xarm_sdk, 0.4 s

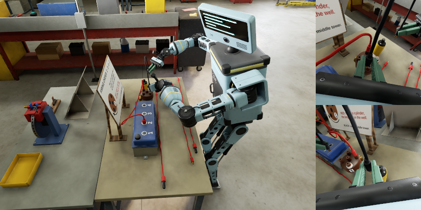R 539 -365 234, 67 55 -50, 64 -77 1, 16. L 537 -146 232, 49 -72 -50, -82 -57 1, 16. Base. Camera 524 1100 1083, -3 -77 -64, -100 5 -1
right.set_servo_cartesian([539.0, -365.2, 233.5, 179.3, -60.3, 40.3])
right.set_gripper_position(121)
left.set_servo_cartesian([537.5, -145.8, 232.2, 178.7, -59.9, -54.4])
left.set_gripper_position(121)
base.move(0.0, 0.0, 0.0)

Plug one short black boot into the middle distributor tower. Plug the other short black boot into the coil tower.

right.set_servo_cartesian([576.6, -387.2, 211.5, 179.4, -64.5, 39.8])
right.set_gripper_position(4)
left.set_servo_cartesian([568.5, -186.6, 210.3, 180.2, -65.0, -60.0])
left.set_gripper_position(2)
